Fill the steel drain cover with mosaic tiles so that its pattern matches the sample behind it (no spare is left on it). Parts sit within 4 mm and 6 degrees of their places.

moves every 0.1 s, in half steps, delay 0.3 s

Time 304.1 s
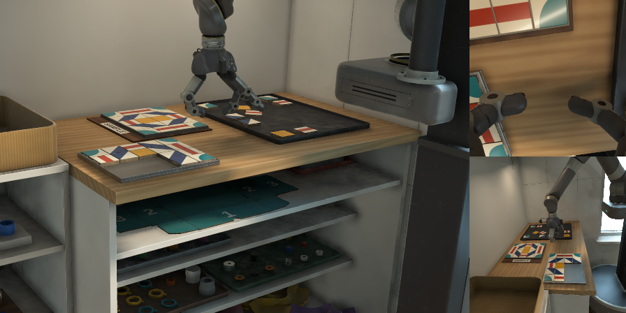C518 R494606687503600502590496544049t500463658i530624657m500535660r470625657e535465634

R527500610500510502500
R527504610500510502500
R527508610500510502500
R527510612500510502500
R527512612500510504500
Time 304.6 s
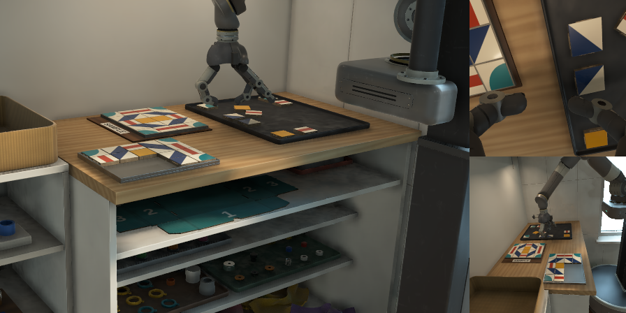C518 R501606715502600501593498536049t500463658i530625657m500535660r470625657e536470649

R528516608500510504500
R526518600502510502500
R523518591502510502500
R517516575502508502500
R514516556502506502500
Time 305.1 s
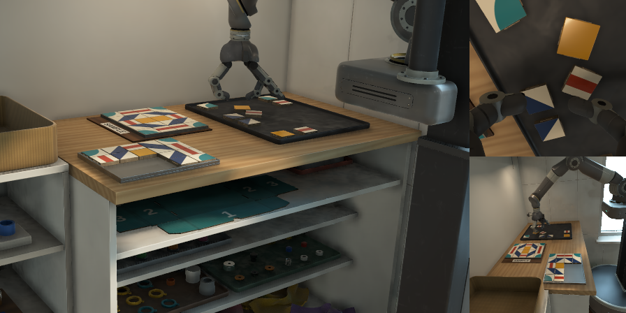C518 R510610748501600499597500526049t500463658i530625657m500535660r470625657e538485672

R508514535
R504512521
R503508512
R502506504
hold
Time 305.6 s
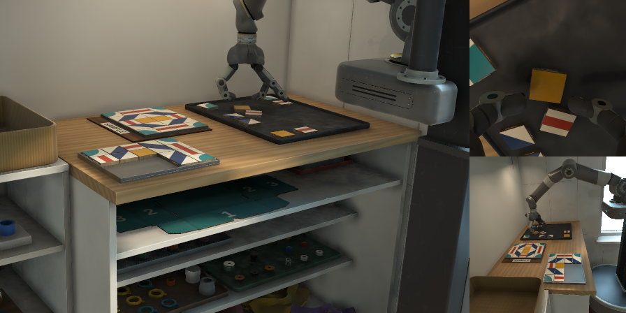C518 R513614761499600500598501522049t500463658i530625657m500535660r470625657e541494681

hold
hold
R498508500500508500500
R496516498500514500500
R496522498498514500500
R496520498500512502500
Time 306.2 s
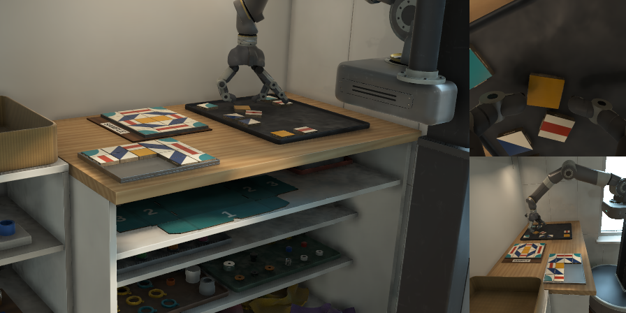C518 R513616763499600500598501521049t500463658i530625657m500535660r470625657e541496682

R498514498
R500508498500502500500
R500504500
hold
hold
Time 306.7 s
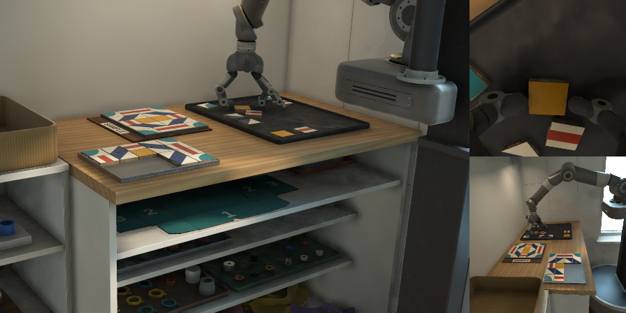C518 R512620762498600500599502511049t500463658i530625657m500535660r470625657e539499683

R500500500
Rt500504500m500496500
Rt500505500m500495500
hold
Rt500498500m500498499
Rt500502499i500498502m500493498r500498501
Ri500494505m500492498r500495504
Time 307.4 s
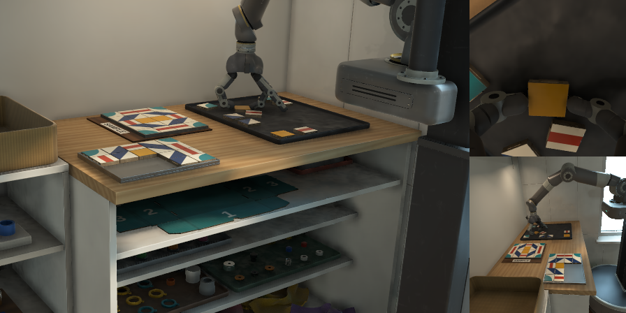C518 R512621762499600500599501511043t500466658i530625657m500532661r470625657e539499683

Rt500504499i500493506r500493506
Ri500493506
Ri500493505r500493505
Ri500495503r500494504
Ri500497502r500495504
Ri500496503
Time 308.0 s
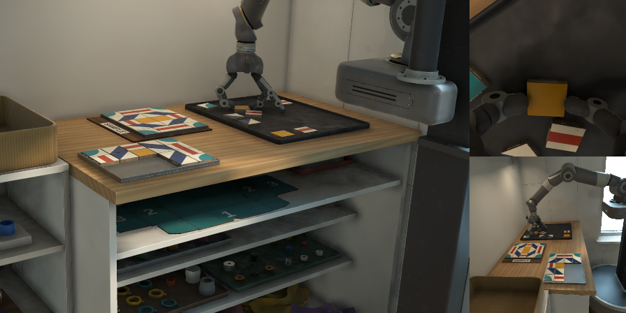C518 R512621762499600500599501511041t500465658i530618663m500530660r470618663e539499683

R500500500
hold
R500500500r500499500
R500498500
Rt500506498i500496503m500493498r500497502
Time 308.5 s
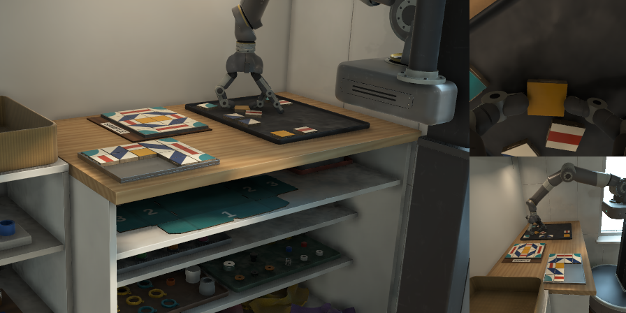C518 R512620762499600500599501511041t500465658i530614666m500530660r470614666e539499683

R500494500i500495503m500492497r500494504
R500490500t500507498i500495503m500491497r500492505
R500486500i500494503m500490496
R500480500t500507497i500493504m500489496r500494504
R500476500t500508497i500492504m500488495r500493504
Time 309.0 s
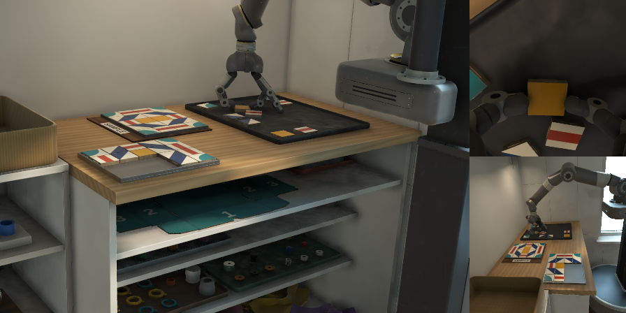C518 R512620762499600500599501511041t500466658i530610668m500530661r470610668e539498682

R500476500i500493504m500487495r500493503
R497476492i500494503
R492474481500498500500i500495503r500496502
R486472462500496498500
R479474443500492498500
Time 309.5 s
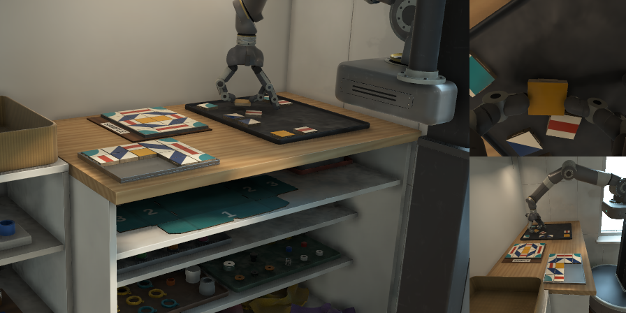C518 R512614762499600500599501511041t500466658i530600674m500530661r470599674e540494681

R471478424500490496500
R465480407500490496500i500499500r500498501
R462484399500488496500
R462488397498488496500
R464492399498488496500
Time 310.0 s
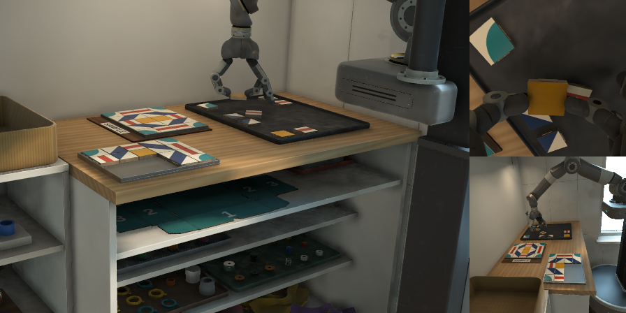C518 R506607747500600500599500517041t500466658i530596676m500530661r470596676e536483668

R463496401500488496500
R462498399500488496500
R462500399500488496500
R461502401500488496500
R463500401500490496500
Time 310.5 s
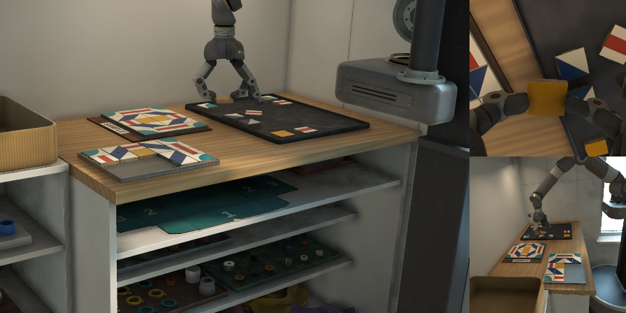C518 R496605719503600501596496528041t500466658i530595676m500530661r470595676e532474649

R464500399500490496500
R464502399500488496500
R462502399500488496500
R461502401500488496500
R464502399500488496500
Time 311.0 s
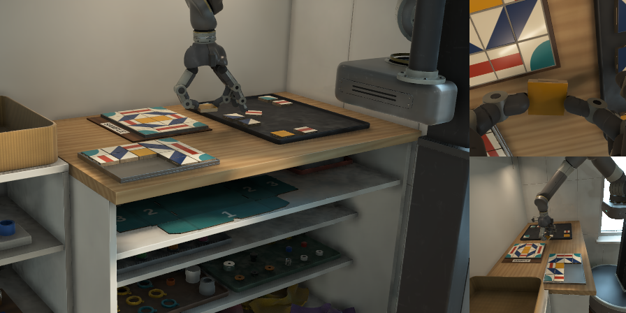C518 R485605691507600503592493538041t500466658i530595676m500530661r470595676e529471631

R464504399500488498500
R462508399500488498500
R461514401500488496500
R463518401500488496500
R463518401502488498500
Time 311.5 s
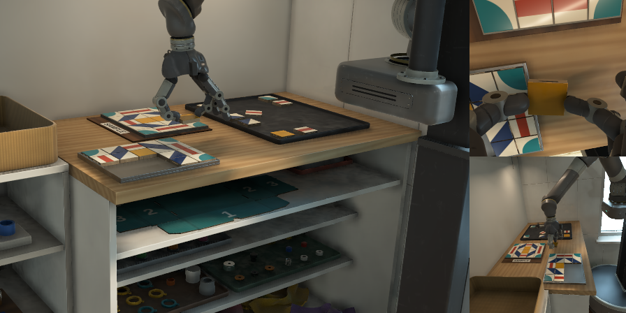C518 R475606663509599505587490549041t500466658i530595676m500530661r470595676e528472614

R467518407502490498500
R470520416500490498500
R476522433500492500500
R482518450500494500500
R488514466500496500500
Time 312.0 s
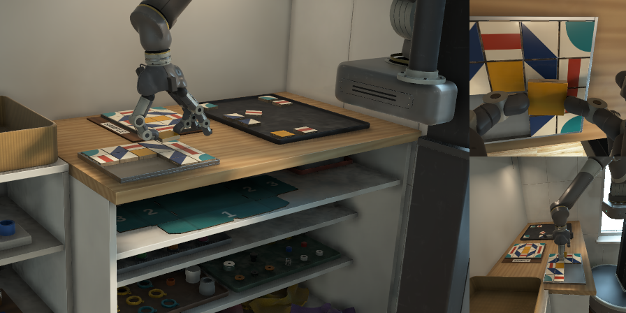C518 R464611636512599508581486557041t500466658i530595676m500530661r470595676e525479600

R492512479
R497510492
hold
R500500500
hold
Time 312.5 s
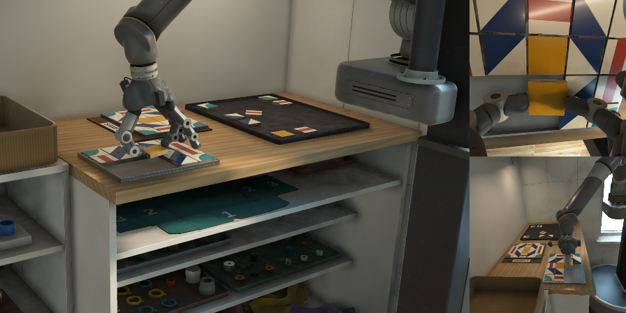C518 R460616625512599509578485561041t500466658i530595676m500530661r470595676e524483596

hold
R502504502500498498500
R502508502500496498500
R500510500
R500510500
R502510500
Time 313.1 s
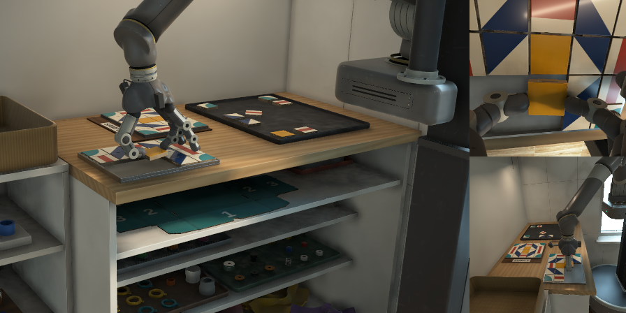C518 R461617625512599509577485561041t500466658i530595676m500530661r470595676e523484596

R500508500
R500504502
R502502504
hold
R502500504
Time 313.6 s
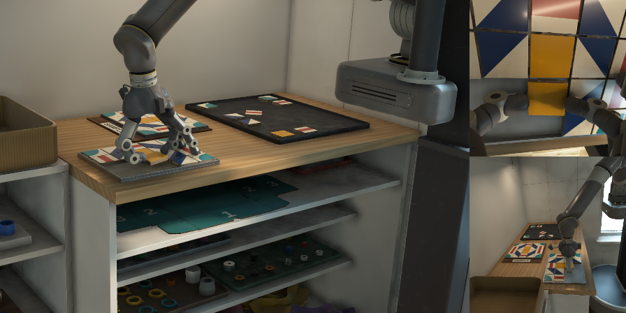C518 R460619625513599509577485562041t500466658i530595676m500530661r470595676e522486596

hold
hold
Rt500506498m500490497
Rt500502499m500497499
Rt500499500m500501500
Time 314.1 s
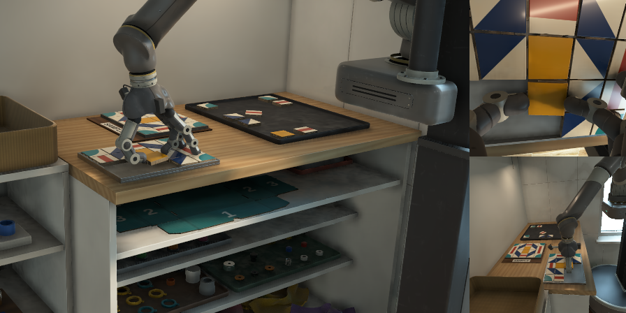C518 R461619626513599509577484562041t500466658i530595676m500530661r470595676e522486596

Rt500498500m500502500
Rt500496500m500504500
Rm500505500
hold
hold
hold
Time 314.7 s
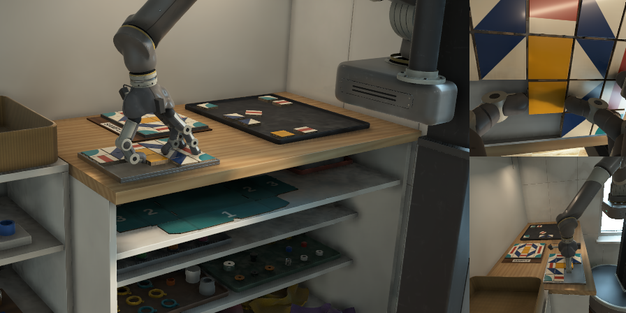C518 R461619626513599509577484562046t500464658i530595676m500533661r470595676e522486596

R500498500
R500494500
R500490500
R502486502i500511494r500511494
R505478511500502500500i500517491r500518490
R510472521500504500500t500501500i500517490r500523486
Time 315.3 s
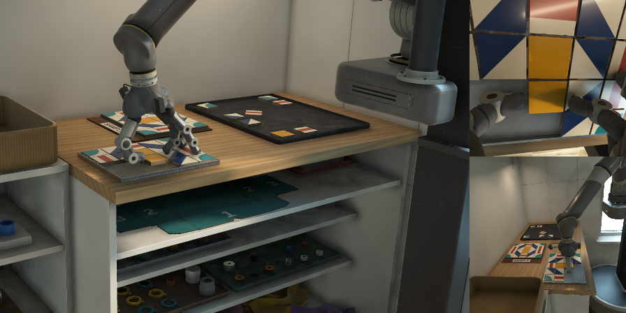C518 R461618626512599509577485562050t500462658i530595676m500535661r470595676e523485596

R519472541498506502500i500515490m500499500r500517488
R529474560498510502500i500513490r500511491
R541476581498514502500i500510492r500507494
R549478598498516502500i500506495
R554482607498518504500
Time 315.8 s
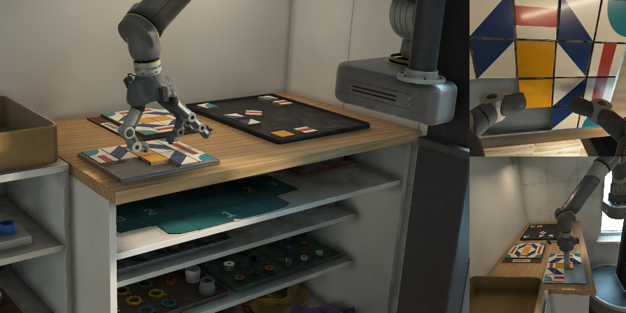C518 R464612632512599508579486559049t500462658i530616664m500535661r470619662e526478600

R554484609500518504500
R552488607500518504500
R552494607498518502500
R554496607498520502500
R552498607500520504500
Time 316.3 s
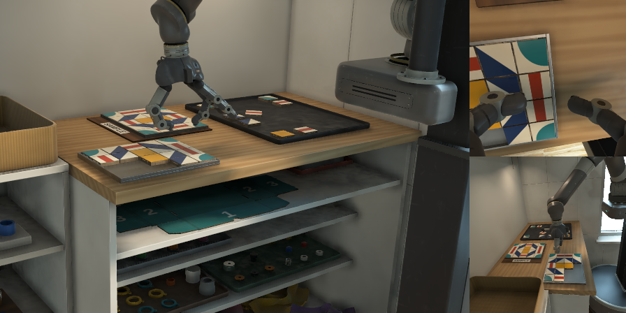C518 R478607660509599505588490546049t500463658i530624657m500535661r470624657e529470616

R552498607500518504500
R554498607500518504500
R554500607500518504500
R552502605500518504500
R552506605500518504500
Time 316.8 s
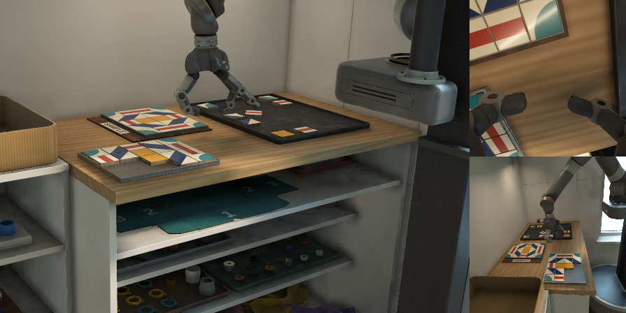C518 R492606690507600501595493529048t500463658i530624657m500535661r470624657e532469634

R552510607500518504500
R554514607502518504500
R552516605502518504500
R547516596502516504500
R544518588502514504500
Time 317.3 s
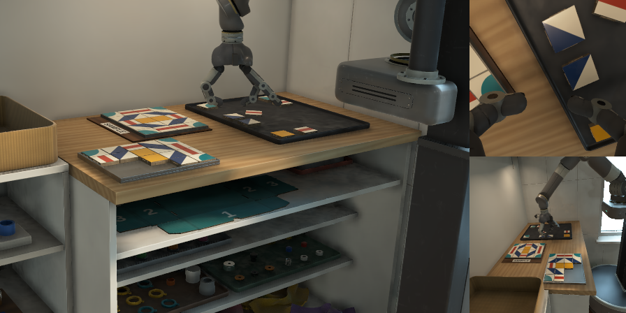C518 R507608719503600500599497512048t500463658i530624657m500535661r470624657e535474654

R536518571502512504500
R526516553502510502500
R518514536502506502500
R512512522502504500500
R505508511500502500500
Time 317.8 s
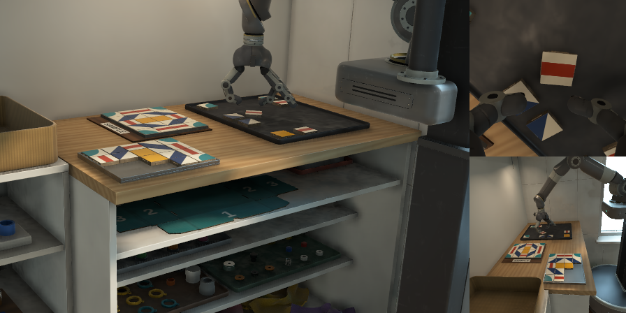C518 R519613743500600500600500498048t500463658i530624657m500535661r470624657e538482670

R500504504
hold
hold
hold
R500510500
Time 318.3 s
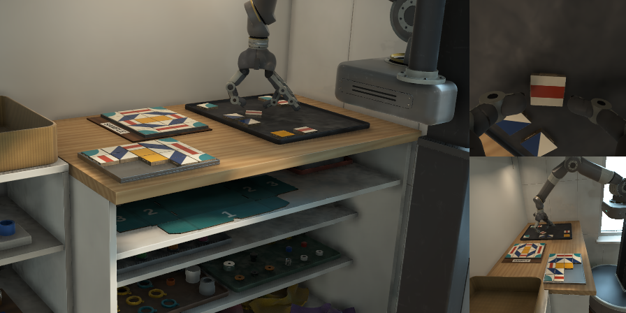C518 R521615747499600500600501496048t500463658i530624657m500535661r470624657e539484672

R500518500
R500522500502502500500
R500520498
R500516498
R500510500
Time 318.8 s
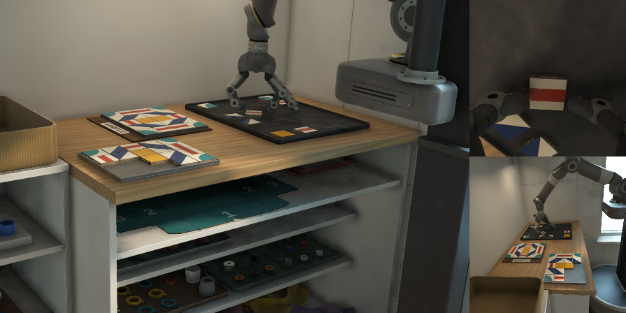C518 R521619747499600500600501495048t500463658i530624657m500535661r470624657e538486673

hold
hold
hold
Rt500505499m500496499
hold
Rm500496499
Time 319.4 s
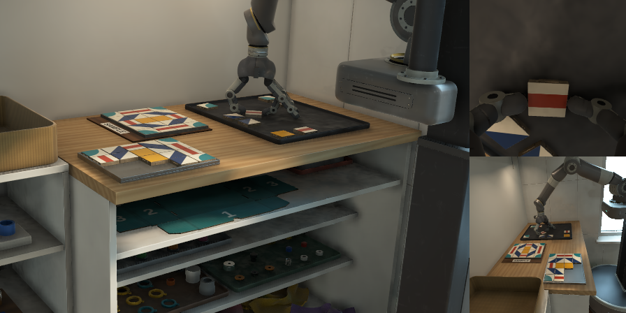C518 R521621747499600501600501495048t500463658i530624657m500534661r470624657e538487674

Rt500498501m500498499
Rt500501500i500497503m500494498r500497503
Rt500502500i500493506m500491497r500493506
Rt500501500m500496499r500493506
Rt500504499i500494505m500494499
Ri500495504r500496503
hold
